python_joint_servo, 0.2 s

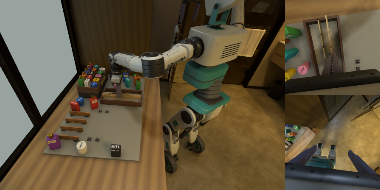R joints 152 20 -113 86 -34 99 -122, 362 -87 442, 0 0 -100, 0 -100 0, 128. L joints 80 113 -95 112 91 -77 -128, 233 549 61, -2 -5 -100, -81 59 -1, 3. Torso joints 355. Base. Camera -470 880 664, 64 -47 -61, -55 -83 6
right.servo_j([2.654, 0.349, -1.977, 1.499, -0.589, 1.723, -2.133])
right.gripper.move(0.128)
left.servo_j([1.403, 1.969, -1.661, 1.946, 1.587, -1.344, -2.232])
left.gripper.move(0.003)
torso.move(0.355)
base.move(0.000, 0.000, 0.000)

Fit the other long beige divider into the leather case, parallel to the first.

left.servo_j([1.399, 1.970, -1.668, 1.945, 1.585, -1.335, -2.238])
left.gripper.move(0.000)
